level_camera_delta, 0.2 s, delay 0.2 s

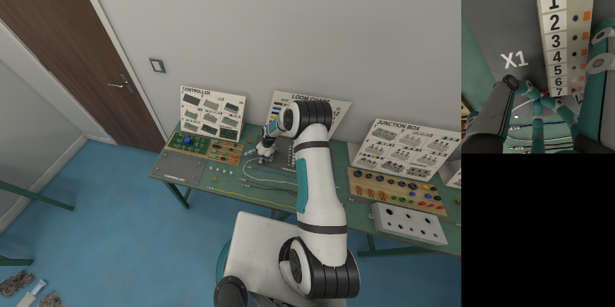R 202 905 562, -1 100 0, 20 0 -98, 6, tips 0 -10 133, 113 -37 129, 7 9 133, -7 9 133, -113 -37 129. Base. Camera 1760, 0 83 55, 100 0 0

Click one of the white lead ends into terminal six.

R499496500500500500494t500504498i494502505m498497498r502497498l506502505 B500500500
